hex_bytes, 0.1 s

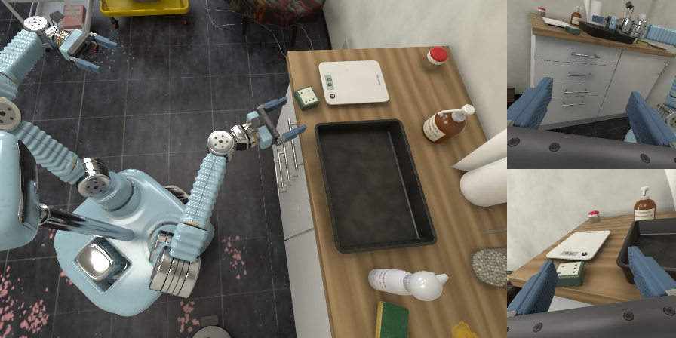R 147 657 386, 87 5 48, 49 0 -87, 90. L -433 723 616, 94 7 -34, -33 -7 -94, 94. Camera 1672, 5 95 32, 100 -6 0

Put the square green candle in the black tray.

7F27808777B37138090AE8008007FF800800800000
